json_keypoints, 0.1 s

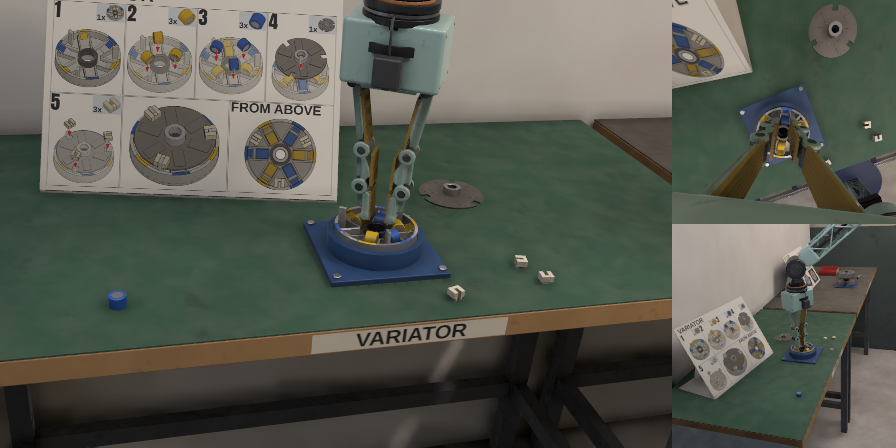R 872 275 67, 0 0 -100, -50 -87 0, 19. Camera -11 604 529, 84 -26 -47, -25 -96 7
{"arm": {"points": [872.5, 275.9, 186.6, 882.2, 292.2, 66.5, 862.7, 258.4, 66.7]}}

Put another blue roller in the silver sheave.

{"arm": {"points": [867.1, 283.9, 210.0, 878.5, 302.2, 90.4, 859.9, 267.9, 89.7]}}
